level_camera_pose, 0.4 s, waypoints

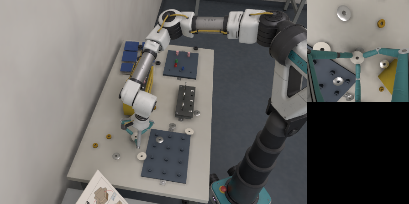R -67 1061 739, -17 98 12, -5 -13 99, 33, tips 0 -23 167, 20 11 167, -20 12 167. Base. Camera 1063, 1 74 67, 100 -2 0
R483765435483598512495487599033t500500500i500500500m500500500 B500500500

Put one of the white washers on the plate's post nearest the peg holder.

R512749454492599506532497595019t500502499i497499498m503498498
